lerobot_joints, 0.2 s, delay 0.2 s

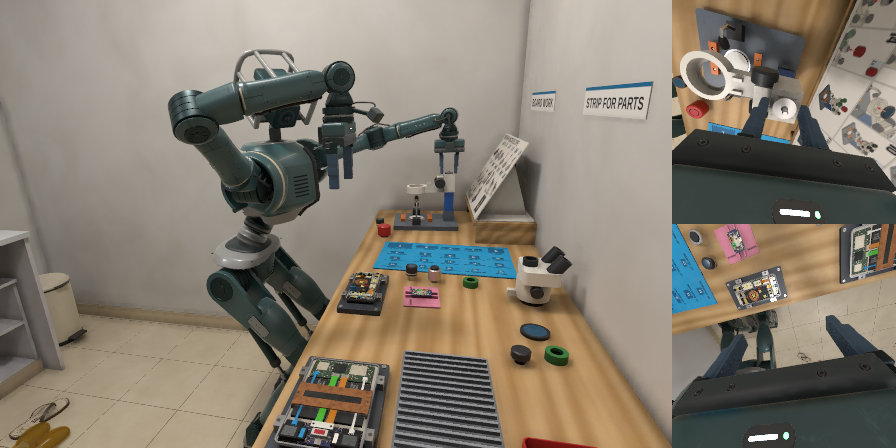R joints -2 126 28 106 -48 100 -150, 336 -343 332, 0 0 -100, 0 -100 0, 110. L joints 107 46 -93 52 -87 103 -80, 566 426 223, 2 0 -100, 100 7 2, 41. Torso joints 264. Base. Camera 561 -1167 484, -27 92 -29, 96 27 -5
{"right_j1.pos": -2.1, "right_j2.pos": 125.5, "right_j3.pos": 27.9, "right_j4.pos": 106.3, "right_j5.pos": -48.3, "right_j6.pos": 99.8, "right_j7.pos": -150.2, "right_grip.pos": 100, "left_j1.pos": 106.7, "left_j2.pos": 45.7, "left_j3.pos": -92.5, "left_j4.pos": 51.8, "left_j5.pos": -87.0, "left_j6.pos": 103.5, "left_j7.pos": -79.5, "left_grip.pos": 38, "t1.pos": 263.8, "forward.pos": 0.0, "left.pos": 0.0, "turn_left.pos": 0.0}

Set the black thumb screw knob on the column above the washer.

{"right_j1.pos": -2.2, "right_j2.pos": 125.5, "right_j3.pos": 27.9, "right_j4.pos": 106.4, "right_j5.pos": -48.3, "right_j6.pos": 99.7, "right_j7.pos": -150.2, "right_grip.pos": 100, "left_j1.pos": 112.7, "left_j2.pos": 47.3, "left_j3.pos": -94.2, "left_j4.pos": 56.6, "left_j5.pos": -84.2, "left_j6.pos": 108.2, "left_j7.pos": -76.1, "left_grip.pos": 38, "t1.pos": 264.5, "forward.pos": -0.1, "left.pos": 0.0, "turn_left.pos": 0.0}
